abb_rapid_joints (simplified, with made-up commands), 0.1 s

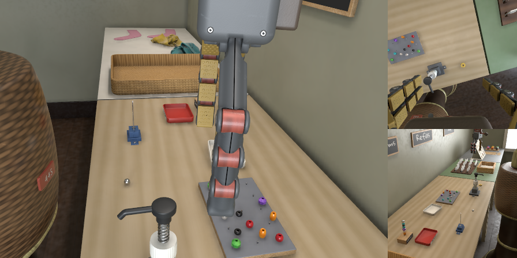R joints 25 10 25 104 0 41 -25, 492 -215 361, 0 0 -100, 0 -100 0, 132. Torso joints 411. Camera 471 -476 531, -1 88 -47, 100 4 5
MoveAbsJ [25.1,9.9,24.9,103.7,0.1,41.4,-25.2], v10, fine, tool0;
g_MoveTo 132.0;
Set_torso [410.6];

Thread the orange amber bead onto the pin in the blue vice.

MoveAbsJ [25.2,9.9,24.8,103.7,0.1,41.5,-25.2], v10, fine, tool0;
g_MoveTo 92.0;
